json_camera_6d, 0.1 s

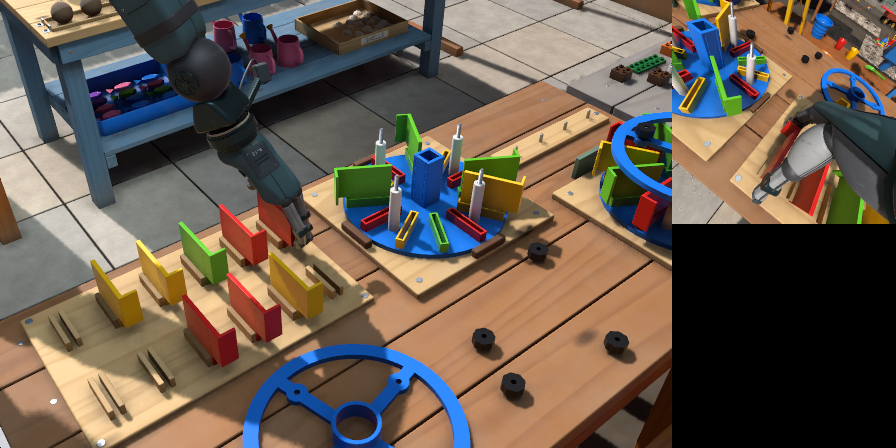R -81 -19 1006, -2 47 88, 67 66 -34, 96, tips 15 -11 124, 21 104 125, 4 104 125. Base. Camera 680, 0 -77 -64
{"arm": {"position": [-0.081, -0.019, 1.006], "rotation": [0.745, -0.581, 0.328, 0.667, 0.662, -0.342], "gripper": 0.096, "thumb": [0.015, -0.011, 0.124], "index": [0.021, 0.104, 0.125], "middle": [0.004, 0.104, 0.125]}, "base": [0.000, 0.000, 0.000]}

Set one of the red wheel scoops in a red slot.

{"arm": {"position": [-0.081, -0.019, 1.005], "rotation": [0.746, -0.580, 0.329, 0.666, 0.661, -0.345], "gripper": 0.093, "thumb": [0.015, -0.005, 0.125], "index": [0.021, 0.098, 0.126], "middle": [0.004, 0.098, 0.125]}, "base": [0.000, 0.000, 0.000]}
